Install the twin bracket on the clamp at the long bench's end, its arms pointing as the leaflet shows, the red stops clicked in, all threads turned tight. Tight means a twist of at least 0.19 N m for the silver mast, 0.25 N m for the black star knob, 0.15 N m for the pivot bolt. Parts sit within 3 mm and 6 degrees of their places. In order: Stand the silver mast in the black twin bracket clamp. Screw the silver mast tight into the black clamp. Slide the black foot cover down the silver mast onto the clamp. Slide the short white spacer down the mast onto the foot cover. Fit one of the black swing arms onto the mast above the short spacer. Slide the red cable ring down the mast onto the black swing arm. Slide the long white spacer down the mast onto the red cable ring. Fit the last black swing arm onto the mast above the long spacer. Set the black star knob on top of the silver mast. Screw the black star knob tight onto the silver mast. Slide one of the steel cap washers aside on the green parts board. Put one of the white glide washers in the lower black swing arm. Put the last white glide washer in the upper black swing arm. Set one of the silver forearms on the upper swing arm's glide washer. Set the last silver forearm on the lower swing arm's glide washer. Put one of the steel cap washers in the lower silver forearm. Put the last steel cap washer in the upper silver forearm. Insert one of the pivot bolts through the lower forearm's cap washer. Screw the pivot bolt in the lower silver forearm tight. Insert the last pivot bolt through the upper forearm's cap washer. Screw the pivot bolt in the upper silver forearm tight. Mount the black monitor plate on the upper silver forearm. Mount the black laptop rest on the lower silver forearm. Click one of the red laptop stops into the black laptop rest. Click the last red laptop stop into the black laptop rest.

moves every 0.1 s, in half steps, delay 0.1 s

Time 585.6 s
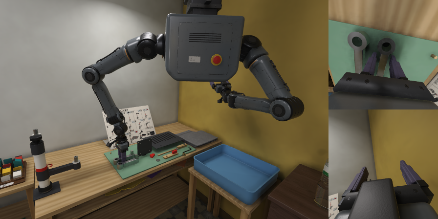C515 R597526557490461592599494508094e630543421 L434656494501600500441500580038e404516482

hold
hold
L500500500500500500462
hold
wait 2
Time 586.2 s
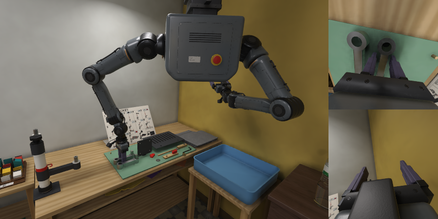C515 R597526557490461592599494508094e630543421 L434656494501600500441500580031e404516482

hold
hold
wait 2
L496476499
L485450498
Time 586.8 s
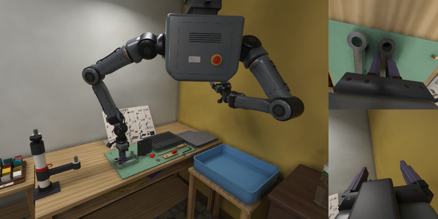C515 R597526557490461592599494508094e630543421 L434656494501600500441500580019e404516482

L457436492499498502500
L433434486495496505500
L419436481495496505500
L417436481495496505500
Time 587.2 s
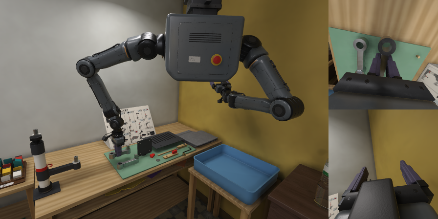C515 R597526557490461591599494508094e630543421 L426643492498600499439500580019e398504477

L418438475495498505500
L419438473495498505500
L419438471495496505500
L417440473497496505500
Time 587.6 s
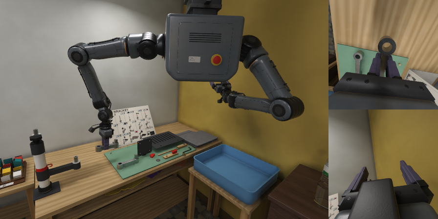C515 R597526557490461592599494508094e630543421 L405628486494600494437500578019e394485467

L418440475497498505500
L415440473495498505500
L416440475495498505500e505456462
L416440475495500505500e507458463
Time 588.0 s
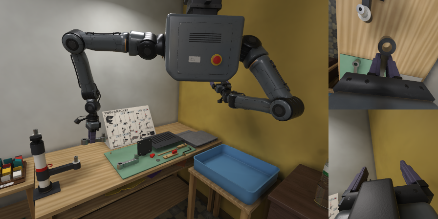C515 R597526557490461592599494508094e630543421 L389616481491599492436500577019e394476461

L418440475495500505500
L415440473495500505500
L416438475495500505500
L416438475495500505500
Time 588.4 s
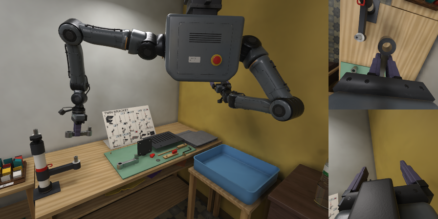C515 R597526557490461592599494508094e630543421 L371603476487598488436501577019e396467454

L416440475495500505500
L418442475495500505500
L427446479495500505500
L440456482
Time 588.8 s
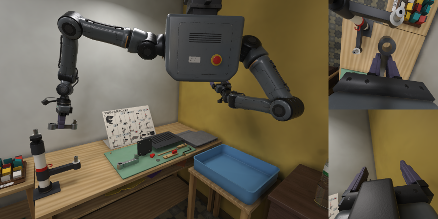C515 R597526557490461592599494508094e630543421 L352590470483597485436501577019e397461452

L465474490499500502500
hold
hold
hold
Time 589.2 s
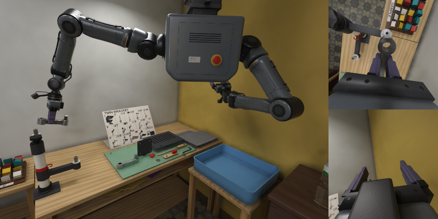C515 R597526557490461592599494508094e630543421 L344583468481597483436501577019e398459451

hold
hold
hold
L489510490
L479522481
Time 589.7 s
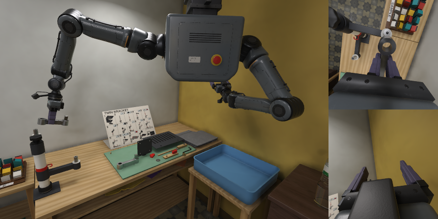C515 R597526557490461592599494508094e630543421 L344584468481597483436501577019e398459451

L479522481
L485516487
L490510492
L492506494
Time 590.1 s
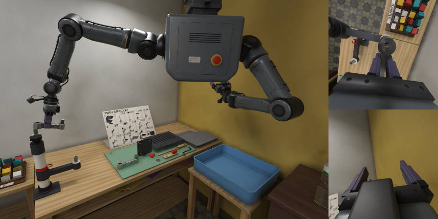C515 R597526557490461592599494508094e630543421 L340589464481597483436501577019e397463453

L495504495
L495500495
L495498497
L495498497501500498500
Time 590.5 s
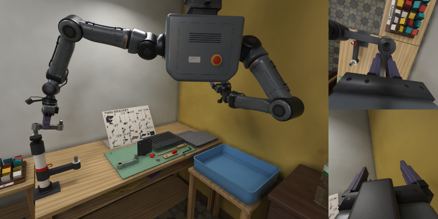C515 R597526557490461592599494508094e630543421 L338589463481597483436501577019e396464454

L498498499506500492500
L500494500511500487500
L498492500515500484500
L500494500517500484500
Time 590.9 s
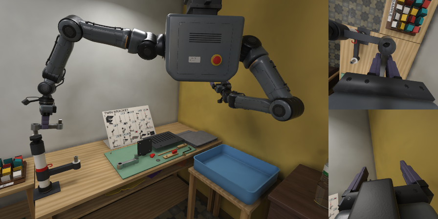C515 R597526557490461592599494508094e630543421 L338589463488599489436501577019e396464454

L500498500514500482500
L500500500513500485500
L500500500508500490500
hold
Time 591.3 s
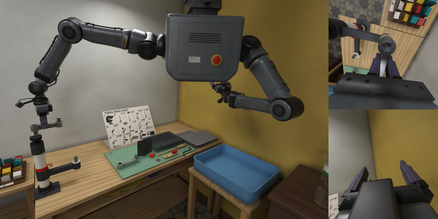C515 R597526557490461592599494508094e630543421 L338588463500600499436501577019e396466453

hold
L500514502
L500528502
L500528502
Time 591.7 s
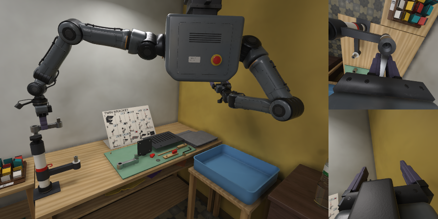C515 R597527557490461592599494508094e630543421 L338591463501600500436501577019e396468454

L500518500
L500508500
hold
L498498500502500500500
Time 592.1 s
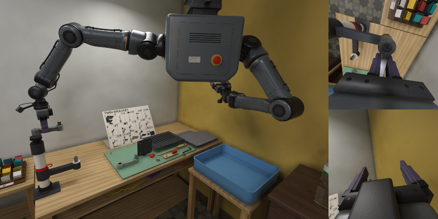C515 R597526557490461592599494508094e630543421 L338594463501600499436501577019e395471455

hold
L500500500
hold
L500500500500500500519
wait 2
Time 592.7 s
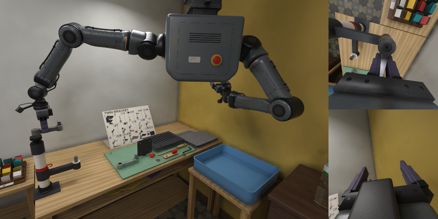C515 R597526557490461592599494508094e630543421 L338594463501600500436501577019e395471455

hold
hold
hold
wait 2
L502474500
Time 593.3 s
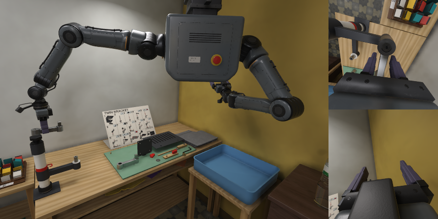C515 R597526557490461592599494508094e630543421 L338594463501600500436501577038e395471455

L506450499
L523450492e514452466
L550468488
L576482483
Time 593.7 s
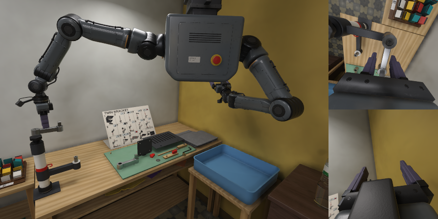C515 R597527557490461592599494508094e630543421 L344585462501600500436500577038e398461448

L592492481500502500500
L601500492
L602504506500502498500
L595512526
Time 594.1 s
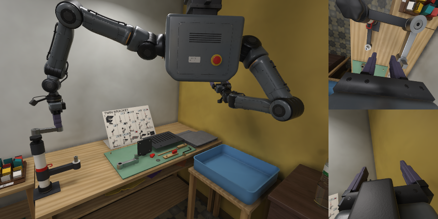C515 R597527557490461592599494508094e630543421 L362584459500600500437500578038e402453442

L589522542500502500500
L583536545e492518502
L581548538500502500500e485530508
L581558529e481536517
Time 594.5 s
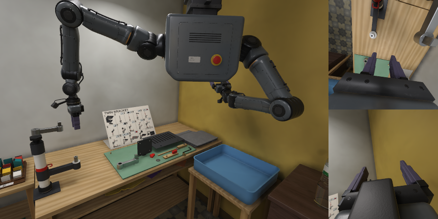C515 R597526557490461592599494508094e630543421 L384592468500600500438500579038e402454441

L580562526500502500500
L578564522500504500500
L577564518
L576566516
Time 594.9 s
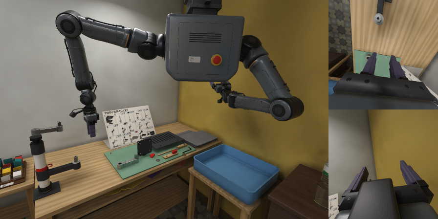C515 R597526557490461592599494508094e630543421 L401606473500600500440500580038e397465449

L578566516500502500500
L576566516
L576566516
L576568516
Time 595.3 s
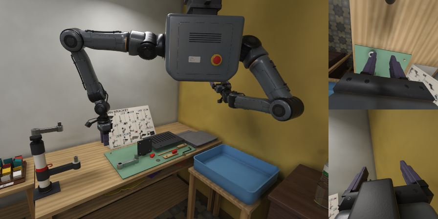C515 R597526557490461592599494508094e630543421 L416619476500600500440500580038e394476458

L576568516
L576566514
L574564515
L569558514e522576556
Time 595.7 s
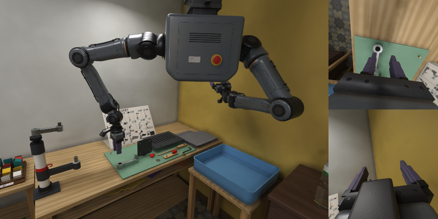C515 R597526557490461592599494508094e630543421 L435636480500600500440500580038e396499474

L557548513
L531528509
hold
L498500499
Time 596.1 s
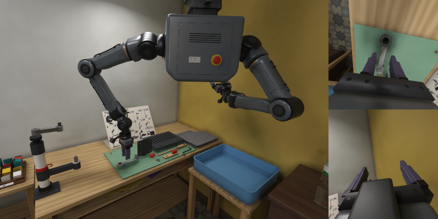C515 R597526557490461592599494508094e630543421 L443642481500600500440500580038e400508481

hold
hold
hold
hold
L502522500
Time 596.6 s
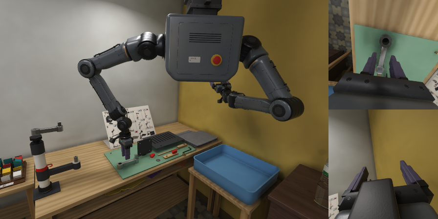C515 R597526557490461592599494508094e630543421 L443642481500600500440500580038e400508481

L502544501502502500500
L504550501
L500546500
L500536502
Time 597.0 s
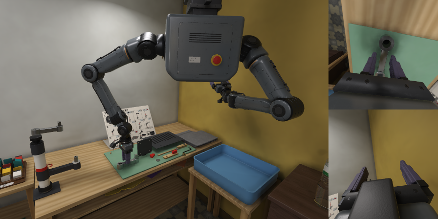C515 R597526557490461592599494508094e630543421 L443651481500600500441500581038e403514483

L502526501
L500512500
hold
hold
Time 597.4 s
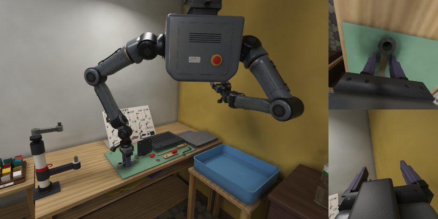C515 R597526557490461592599494508094e630543421 L443656482500600501441500581038e405519484

hold
L500500500500500500462
hold
hold
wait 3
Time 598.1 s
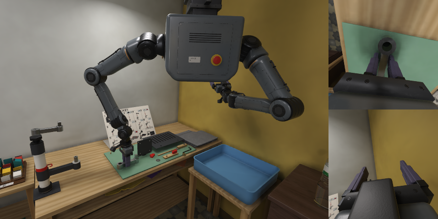C515 R597526557490461592599494508094e630543421 L443656482500600501441500581021e405519484

hold
hold
L495476497498500500500
L484450494499500502500
L453438483496498507500
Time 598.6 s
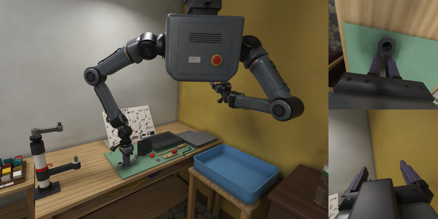C515 R598526557490461592599494508094e630543421 L443654481500600500441500581019e404517484

L428438468492496508500
L414440461492496510500
L412442460492496510500
L412442460490498511500
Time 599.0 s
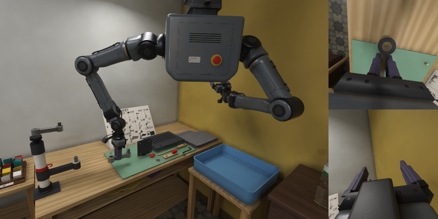C515 R597526557490461591599494508094e630543421 L429640476494600495439500580019e397502476

L412442460490498511500
L412442460491496513500
L414442461490496511500
L424450467492498510500
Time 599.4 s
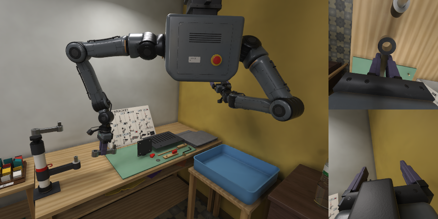C515 R597526557490461592599494508094e630543421 L407626466484598487437500578019e394483463

L440460474494498508500
L468478485
hold
hold
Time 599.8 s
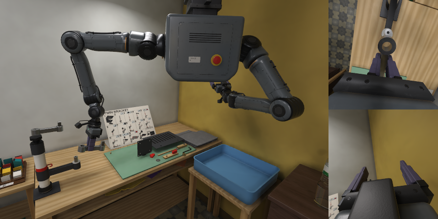C515 R597527557490461592599494508094e630543421 L397619461481597483436501577019e394478460

L500500500
hold
hold
hold
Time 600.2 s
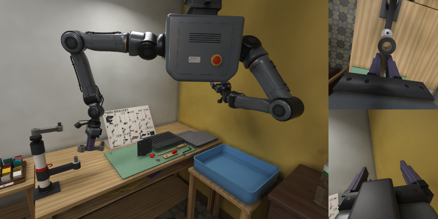C515 R597526557490461592599494508094e630543421 L397619461481597483436501577019e394478460

L490510492
L478520485
L477522483502500500500
L485516487
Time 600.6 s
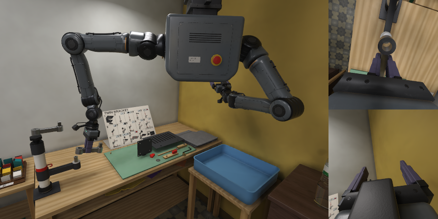C515 R597526557490461592599494508094e630543421 L394622459481597483436500577019e394479461

L490512492
L493508496
L495502495
L495500495
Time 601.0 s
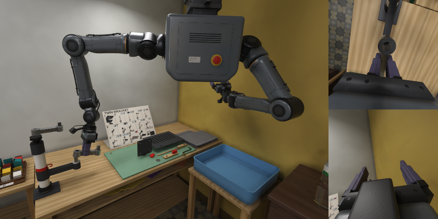C515 R597526557490461592599494508094e630543421 L392625458481597484436500577019e394482462

L495500495
L497498497
L500496498507500494500
L498494500511500487500
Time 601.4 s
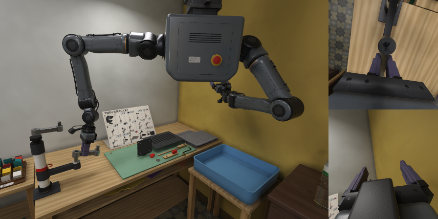C515 R597526557490461592599494508094e630543421 L391625457482597486436500577019e394481461

L498492500514500482500
Re500498500 L498494500514500482500e502486483
L500498498515500484500
L498500500515500486500
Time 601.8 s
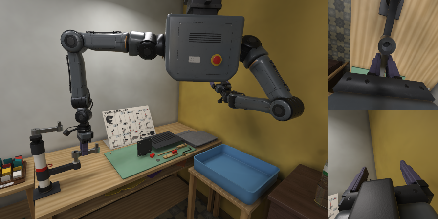C515 R597526557490461592599494508094e630543421 L391624457496600497436500577019e394478458

L500500500508500492500
hold
L500500500500500500500
hold
L500502500
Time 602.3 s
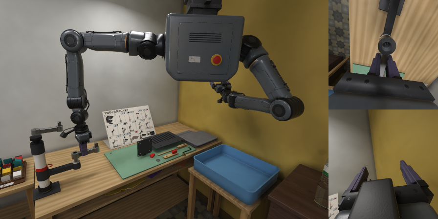C515 R597526557490461592599494508094e630543421 L391624457500600500436500577019e394478458

L500514500
L500526500
L500526500
L500518500
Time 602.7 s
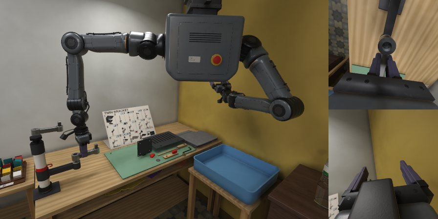C515 R597526557490461592599494508094e630543421 L391627457500600500436500577019e394481460

L500508500
hold
hold
hold
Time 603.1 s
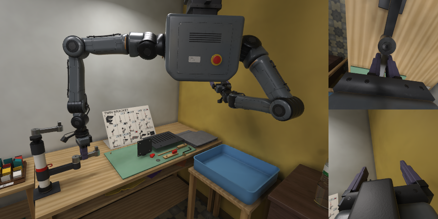C515 R597526557490461592599494508094e630543421 L391630457500600500436500577019e394484462

L500500500500500500519
hold
hold
hold
hold
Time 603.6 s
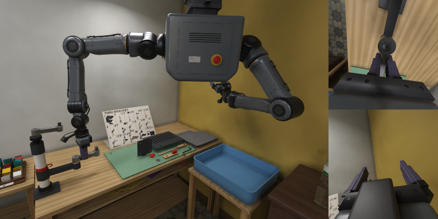C515 R597526557490461592599494508094e630543421 L391630457500600500436500577019e394484462

hold
hold
hold
L498472500
Re502500500 L498448507e502446475
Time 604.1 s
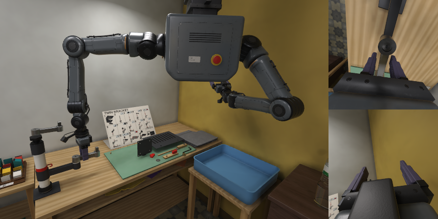C515 R597526557490461592599494508094e630543421 L391630457500600500436500577038e394484462

L489448530500492500500
L485462557500486498497
L489474581501480498500
L500482584500478500500
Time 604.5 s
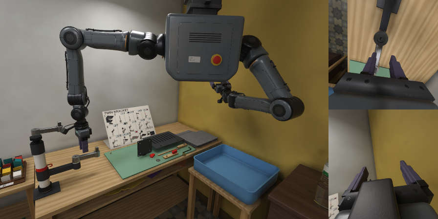C515 R597527557490461592599494508094e631543421 L389619463500600500432500573038e395474457

L533488576500478500500
L567488562500476500500
L590488546500474500500
L599488535500474500500
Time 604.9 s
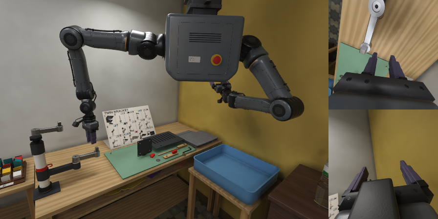C515 R597526557490461592599494508094e631543421 L396616480500600500420500560035e395474458

L606490528500474500500
L607494523500476500500
L606498521500476500500
L606504521500474500500
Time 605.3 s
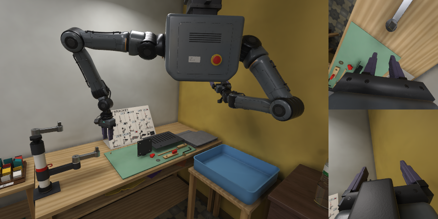C515 R597526557490461592599494508094e630543421 L418614486500600500410499543035e394476460

L607510523500474498500
L607514523500474498500
L603518524500474500500
L603524526500474500500e519584569
